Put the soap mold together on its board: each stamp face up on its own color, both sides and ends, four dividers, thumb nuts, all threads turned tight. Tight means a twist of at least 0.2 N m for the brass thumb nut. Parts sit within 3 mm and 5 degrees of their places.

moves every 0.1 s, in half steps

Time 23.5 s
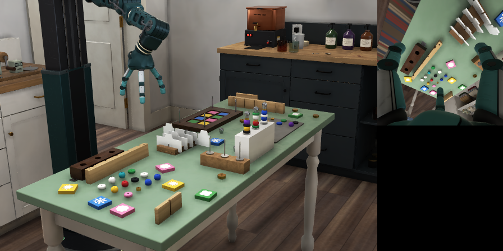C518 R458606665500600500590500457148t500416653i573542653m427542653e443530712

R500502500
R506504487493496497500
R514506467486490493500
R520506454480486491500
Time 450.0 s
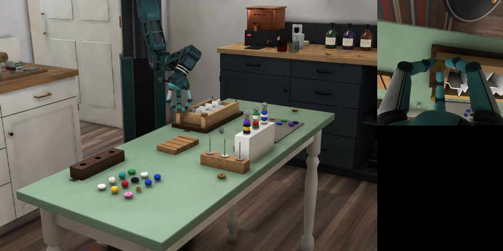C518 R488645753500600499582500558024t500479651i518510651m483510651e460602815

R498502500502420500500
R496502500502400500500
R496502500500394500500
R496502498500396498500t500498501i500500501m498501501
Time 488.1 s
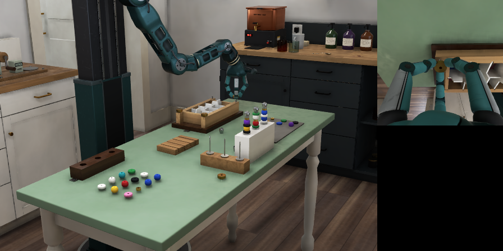C518 R554641792500600500409500458021t500482652i516509652m483510652e485595746

Ri490496495m510493495
R501500501i490496496m510493495
Ri490496496m510493495
Ri490496496m510493495
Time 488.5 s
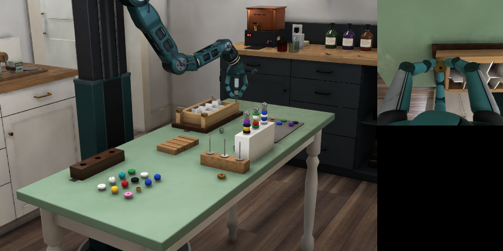C518 R554640792500600500409500458021t500482652i516509652m483510652e485594747

Ri490496495m510493495
Ri490496495m510493495
Ri490496495m510493495
Ri490496496m510493495
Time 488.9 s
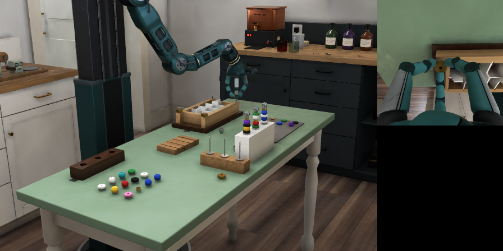C518 R554640792500600500409500458021t500482652i516509652m483510652e485594747

Ri490496496m510493495
Ri490496496m510493495
Ri490496496m510493495
Ri490496496m510493495
R500504500499500499500i490496495m510493495
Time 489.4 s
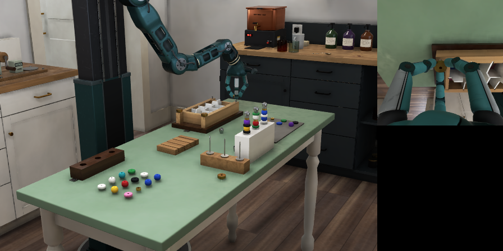C518 R554640792500600500409500458021t500482652i516509652m483510652e485594747

R500508500i490496495m510493495
R500512500i490496495m510493495
R500512500i490496496m510493495
R500512500i490496496m510493495
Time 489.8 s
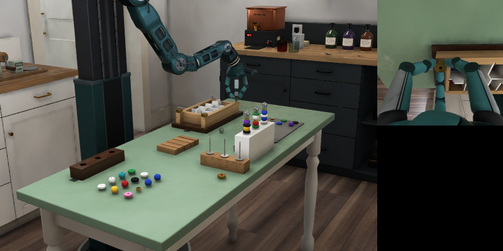C518 R554642792500600500409500458021t500482652i516509652m483510652e485595747

R500512500i490496496m510493495
R500512500i490496496m510493495
R500512500i490496496m510493495
R500512500i490496495m510493495
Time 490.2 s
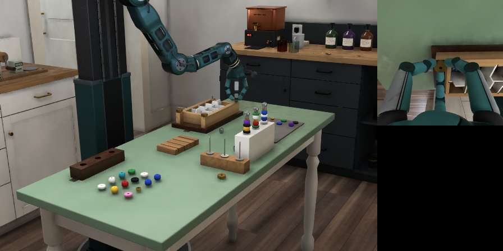C518 R554644792500600500409500458021t500482652i516509652m483510652e485595746

Ri489496495m510493495
Ri489496495m510493495
Ri490496496m510493495
Ri490496496m510493495
R499504499500520500500t499510495i485493493m514491492
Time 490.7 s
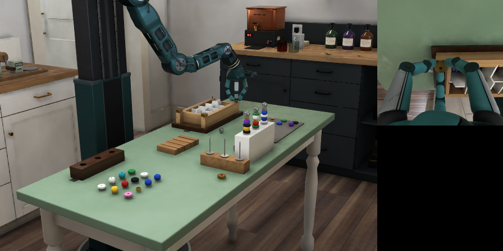C518 R554645792500600500409500458021t500482652i516509652m483510652e485595746

R499504499499560501500i484493492m515490492
R497504500499594501500t499511495i484493492m515490491
R497502500500612500500i485493492m515490491
R499502501500618500500i485493492m515490491
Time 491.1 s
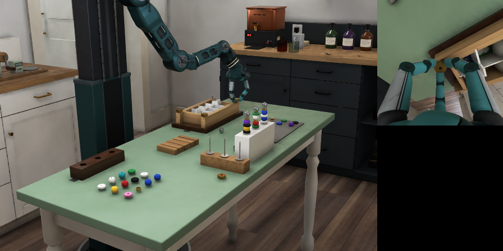C518 R554645792500600500400500507020t500482651i516509652m484510652e486592752

R499502501497618500500i485493492m515490492
R499502501497614500500t500506497i491496496m508494496
R500502503500604500500t500501500i499500500m501499500
R501502501500574500500t500499500i501500500m499500500
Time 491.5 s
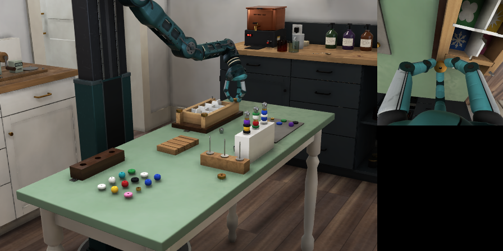C518 R554645792500600500440500580021t500482652i516509652m483510652e496579763

R501504501499498501500t500499500i501501500m498501500
R500506503499430501500t500498500i501501500m498501500
R499504501501396501500m498501500
R499502499500386500500
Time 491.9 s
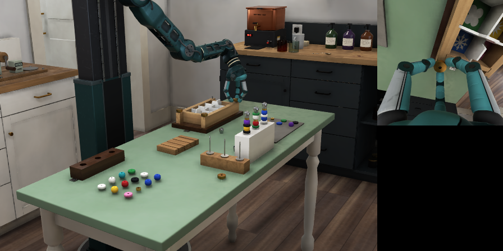C518 R554645792499600500422499562026t500479652i519511653m481511652e492585759

R500502497500384500500t500499499i500500499
R500502497500384500500t500503500m502499500
R501504499501388499500t500499500i499500500m503498500
R501504499501414499500t500498501i501501501
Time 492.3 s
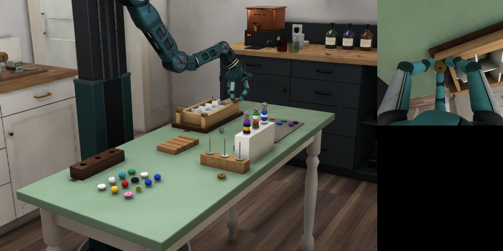C518 R554645792500600499402500481025t500480652i518511652m482510652e485594749

R501502499500492500500t500502499i496498499m503498499
R499502499500568500500t500508497i490494495m509495495
R500502500500604500500t500513495i484491492m515491492
R501502501500616500500t500511495m515492492
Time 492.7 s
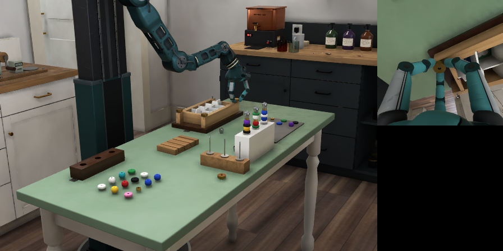C518 R553645792500600500400500501022t500480651i516509651m483510652e486592752

R503500503499618499500
R503500500499616499500t500508497i491495496m510494495
R503500500499608501500t500502499i497498499m503498499
R503500500499590501500t500499500i501500500m499500500
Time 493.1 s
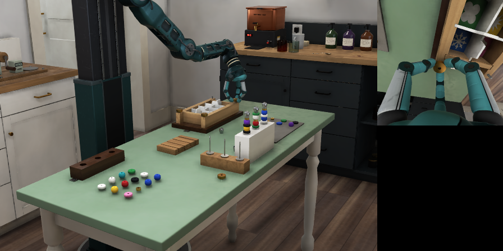C518 R553645792500600500443500582021t500480652i516509651m484509652e495580763

R503500500499522501500t500499500i501501500m499501500
R501502499500446500500t500499500m499501500
R499502499500404500500
R499502499500388500500
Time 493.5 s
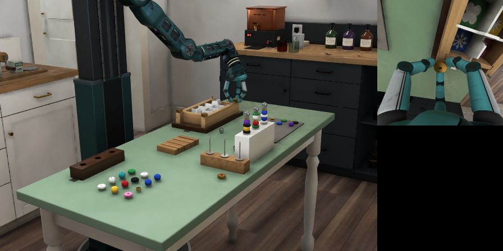C518 R554645792500600500427500568025t500479652i518511652m483510652e492584760

R499502499500382500500i499499499
R500504497500382500500t500500501i500500501m500500501
R501504499500388500500t500503501i501501501m502499501
R501502499501398499500t500501500i499500500m501499500
